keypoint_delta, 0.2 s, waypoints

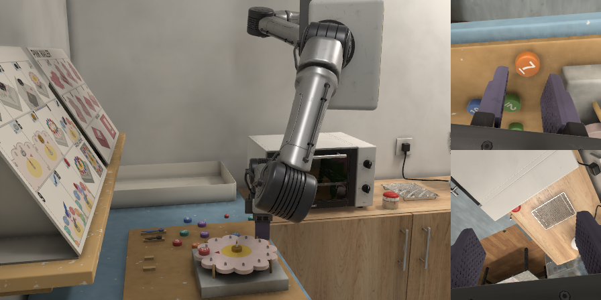R 451 54 1896, 0 100 0, 27 0 96, 94. L 98 487 1167, 0 100 0, -8 0 -100, 36. Base. Camera 542, 0 21 98, 100 1 0

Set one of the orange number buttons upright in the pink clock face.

R500500500 L505524500500500520496500480 B500500500
